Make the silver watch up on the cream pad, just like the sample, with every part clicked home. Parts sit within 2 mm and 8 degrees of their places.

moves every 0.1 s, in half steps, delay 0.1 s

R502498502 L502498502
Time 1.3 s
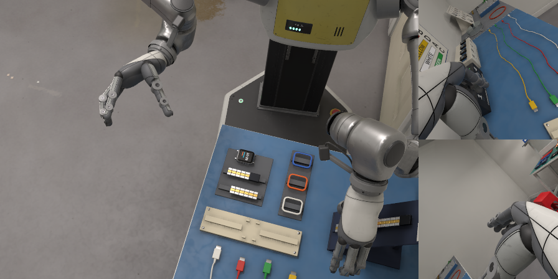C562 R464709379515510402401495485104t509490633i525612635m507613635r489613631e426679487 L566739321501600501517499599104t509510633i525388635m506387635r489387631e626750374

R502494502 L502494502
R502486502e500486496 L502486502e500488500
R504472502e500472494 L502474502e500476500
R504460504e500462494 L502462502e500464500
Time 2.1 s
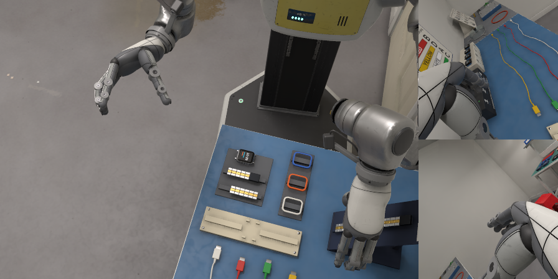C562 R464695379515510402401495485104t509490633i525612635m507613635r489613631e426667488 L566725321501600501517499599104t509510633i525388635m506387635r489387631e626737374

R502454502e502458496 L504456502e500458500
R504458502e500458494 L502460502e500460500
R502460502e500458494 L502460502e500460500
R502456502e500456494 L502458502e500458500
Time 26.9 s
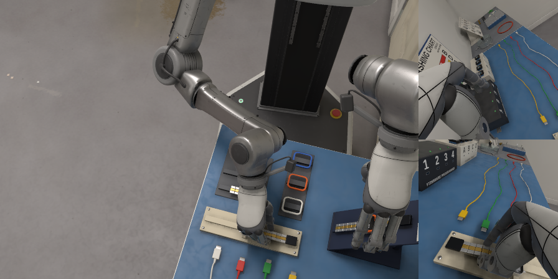C562 R534782338534592482463495407006t516535634i517567636m507548569r489547560e480754445 L566696320501600501517499599104t509510633i525388635m506387635r489387631e626708374

R498498508478502505500t501511497i501489496e499512526
R496498504480500505500t501509497i501491497m500500499
R498500504484500505500t501511497i501490497
R498500504t501509498i501491498
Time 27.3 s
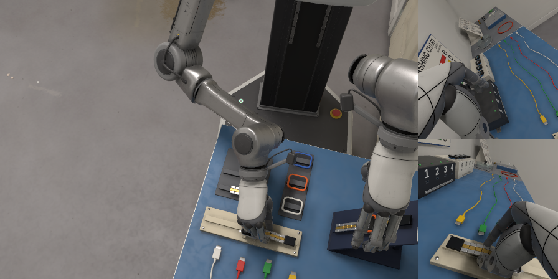C562 R534782339530590469463480409006t516535634i517566635m507548568r489547560e480757451 L566696321501600501517499599104t509510633i525388635m506387635r489387631e626708374

R498500506i501492498
R500500506t501508498m500500501
R500500506t501507498
R500500504504500498500t501508498i502490497
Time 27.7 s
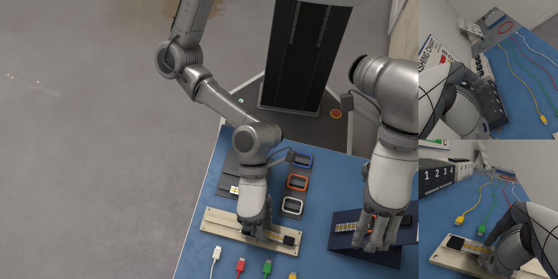C562 R533782339530590468463480409006t516536634i516567636m507548568r489547560e479757452 L566696321501600501517499599104t509510633i525388635m506387635r489387631e626708374

R500500502510500495500t501509497i502488496
R500500500518500495500t501507498i502489497m500501499
R500500498522500495500t500506498i501490497
R500498496522500495500t500507498
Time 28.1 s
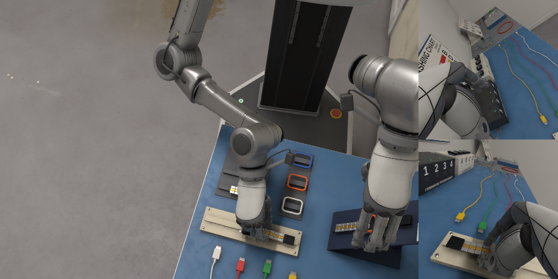C562 R533782339533592479462492408006t516536634i517567636m507549568r489547560e479755448 L566696321501600501517499599104t509510633i525388635m506387635r489387631e626708374

R500498496520500495500t500507498m500499501
R500498498514500497500
R500498500t501510498i502489497
Rt500508498i501491498m500501500
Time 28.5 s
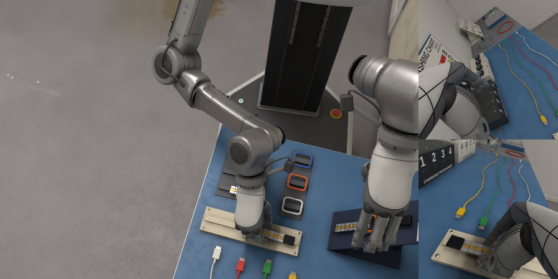C562 R533783339536593488462503407006t516535634i517567635m507548568r489547560e479753443 L566696320501600501517499599104t509510633i525388635m506387635r489387631e626708374

Rt500508498
Rt500508498
Rt500508498
Rt500506498i501494498
Rt500502499i500498499
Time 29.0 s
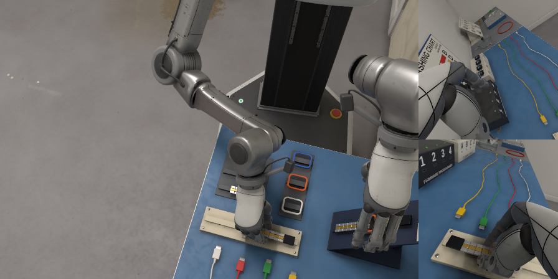C562 R533782339535593488462503407007t516535634i517566636m507549568r489547560e479753443 L566696321501600501517499599104t509510633i525388635m506387635r489387631e626708374

Rt500499500i500501500
hold
Ri500501500
Rt500499500i500501500
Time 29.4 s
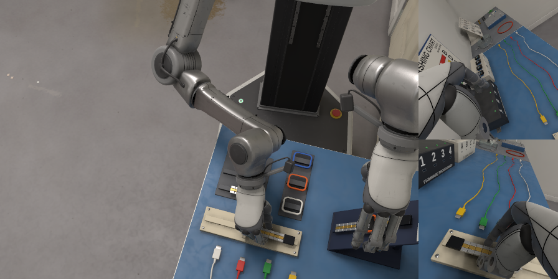C562 R533782339535593488462503407009t516533634i517568636m507549568r489547560e479753443 L566696321501600501517499599104t509510633i525388635m506387635r489387631e626708374

Rt500497500i500503500
Rt499494500i499507500m500499503r500499503
Ri499507500m500500504r500499506
Rm499499507r500499506
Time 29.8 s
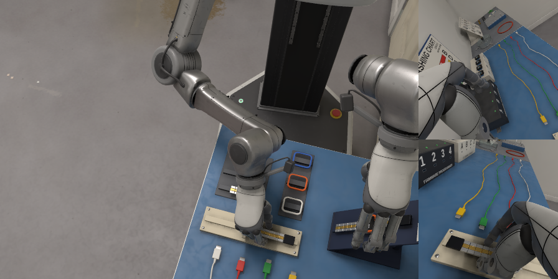C562 R533782339535593488462503407016t515529634i516573636m508548570r489546562e479753443 L566696321501600501517499599104t509510633i525388635m506387635r489387631e626708374

Ri500503500m499500505r500499505
Rm500498505r500498504
R500496502m500499504r500498504
R494480506i500499500m500499504
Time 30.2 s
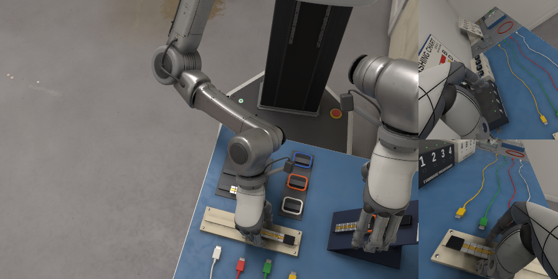C562 R533782339535593488462503407019t515527634i516577636m507547577r489544569e478753443 L566696321501600501517499599104t509510633i525388635m506387635r489387631e626708374

R489464515
R482462541500500498500i500498500m500501501e469496520
R476470567e458502544
R465480586498500498500e454506569
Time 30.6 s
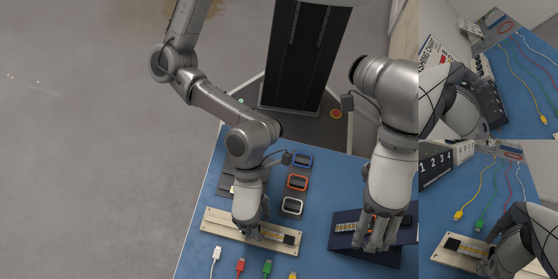C562 R530776345536592488462502407018t515527634i516576636m507547580r489543571e472753449 L566697320501600501517499599104t509510633i525388635m506387635r489387631e626708374

R457486591498498496500
R461494582
R468502566
R482514541
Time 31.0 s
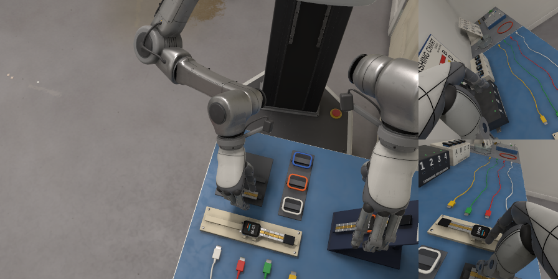C562 R522773362538592486463502407018t515527634i516575636m507547580r489543571e463753465 L566696321501600501517499599104t509510633i525388635m506387635r489387631e627708374

R493522518500500498500
R498516506
R500506504
hold
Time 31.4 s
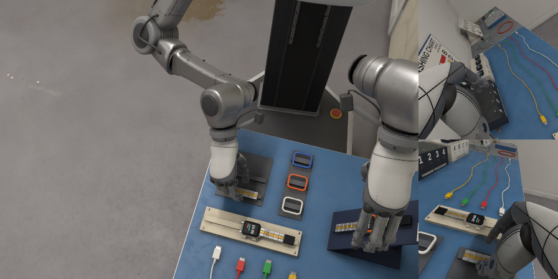C562 R520777366539591486463502407018t515527634i516575636m507547580r489543571e463754469 L566696320501600501517499599104t509510633i525388635m506387635r489387631e626708374

hold
R516506497498498502500
R530514492496498502500
R530522492
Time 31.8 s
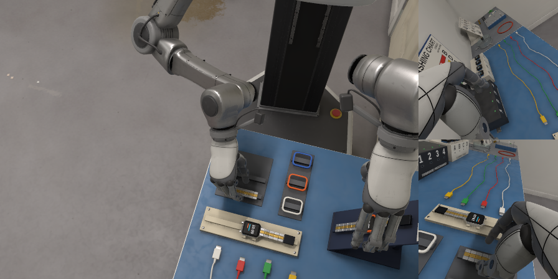C562 R521778365538591486464501407018t515527634i516575636m507547580r489543571e465755469 L566696321501600501517499599104t509510633i525388635m506387635r489387631e626708374

R520524495498498500500
R510522499
R502516502
R500508502
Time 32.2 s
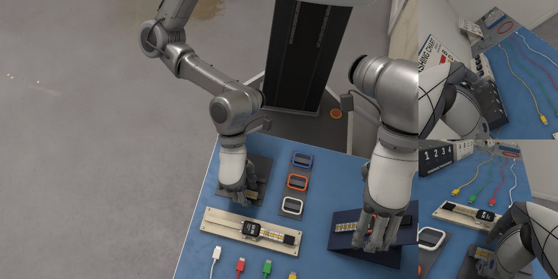C562 R525783364538591485464500407018t515527634i516575636m507547580r489543571e468757469 L566696321501600501517499599104t509510633i525388635m506387635r489387631e626708374

hold
Rt500502500i500497500
Rt501505500i500494500
Ri500494500
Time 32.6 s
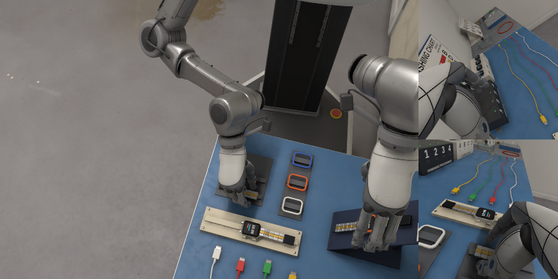C562 R525784364538591485464500407017t515527634i516574636m507547580r489543571e468757469 L566696321501600501517499599104t509510633i525388635m506387635r489387631e626708374

Rt501506500i500494500
Rt501505500i501494500
Rt501505500i501494500
Rt500501500i500497500
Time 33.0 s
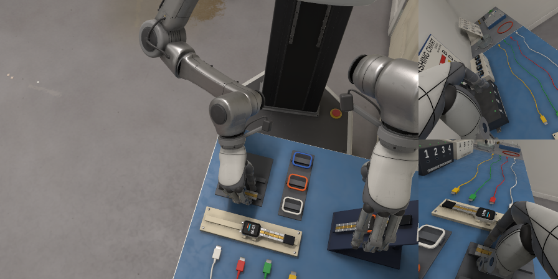C562 R525784364538591485464500407008t515532635i517566636m507547580r489543571e468757469 L566696321501600501517499599104t509510633i525388635m506387635r489387631e626708374

Rt501507498i501493498m500500499r500500499
Rt501514496i502487495m500500496r500500497
Rt502519494i503483493
Rt502518494m500500497r500500497
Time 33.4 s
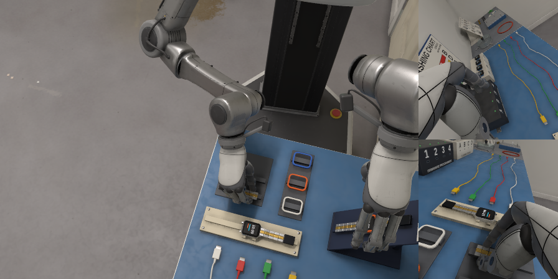C562 R525784364538591485464500407007t516533634i517564635m507547577r489543569e468757469 L566696321501600501517499599104t509510633i525388635m506387635r489387631e626708374

Rt502519494m500500497r500500497
Rt502518494i502483494m500500497r500500497
Rt502516495i502484495m500500497r500500497
Rt501514496i502486496m500500497r500501497
